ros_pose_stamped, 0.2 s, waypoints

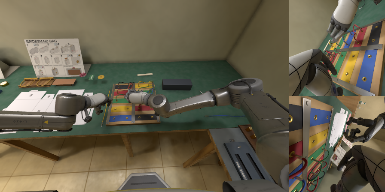R 607 43 122, 92 13 -37, -15 99 -1, 23, tips 15 24 122, 17 78 124, 7 47 80, -11 43 71. L 512 210 94, 16 4 -99, -77 63 -10, 20, tips 16 -26 122, 17 -76 124, 7 -48 80, -11 -44 71. Base. Head -2 49. Camera 134 -2 628, 66 -3 -75, -4 -100 0
right_pose: {position: {x: 0.6070, y: 0.0433, z: 0.1221}, orientation: {x: -0.064, y: 0.826, z: 0.039, w: 0.558}}
right_gripper: {position: 0.0227}
right_thumb: {thumb_x: 0.0153, thumb_y: 0.0237, thumb_z: 0.1223}
right_index: {index_x: 0.0172, index_y: 0.0781, index_z: 0.1237}
right_middle: {middle_x: 0.0068, middle_y: 0.0470, middle_z: 0.0799}
right_ring: {ring_x: -0.0107, ring_y: 0.0432, ring_z: 0.0710}
left_pose: {position: {x: 0.5123, y: 0.2098, z: 0.0937}, orientation: {x: -0.432, y: 0.898, z: -0.016, w: 0.084}}
left_gripper: {position: 0.0197}
left_thumb: {thumb_x: 0.0156, thumb_y: -0.0257, thumb_z: 0.1221}
left_index: {index_x: 0.0175, index_y: -0.0756, index_z: 0.1236}
left_middle: {middle_x: 0.0069, middle_y: -0.0475, middle_z: 0.0796}
left_ring: {ring_x: -0.0108, ring_y: -0.0437, ring_z: 0.0708}
base: {forward: 0.0000, left: 0.0000, turn_left: 0.000}
head: {pan: -0.040, tilt: 0.848}

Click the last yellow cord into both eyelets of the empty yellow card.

right_pose: {position: {x: 0.6071, y: 0.0432, z: 0.1218}, orientation: {x: -0.063, y: 0.826, z: 0.039, w: 0.558}}
right_gripper: {position: 0.0228}
right_thumb: {thumb_x: 0.0153, thumb_y: 0.0237, thumb_z: 0.1224}
right_index: {index_x: 0.0169, index_y: 0.0774, index_z: 0.1237}
right_middle: {middle_x: 0.0068, middle_y: 0.0471, middle_z: 0.0798}
right_ring: {ring_x: -0.0107, ring_y: 0.0432, ring_z: 0.0711}
left_pose: {position: {x: 0.4798, y: 0.2313, z: 0.0714}, orientation: {x: -0.469, y: 0.882, z: -0.016, w: 0.033}}
left_gripper: {position: 0.0203}
left_thumb: {thumb_x: 0.0161, thumb_y: -0.0255, thumb_z: 0.1219}
left_index: {index_x: 0.0173, index_y: -0.0762, index_z: 0.1234}
left_middle: {middle_x: 0.0070, middle_y: -0.0475, middle_z: 0.0789}
left_ring: {ring_x: -0.0107, ring_y: -0.0437, ring_z: 0.0706}
base: {forward: -0.0001, left: 0.0000, turn_left: 0.000}
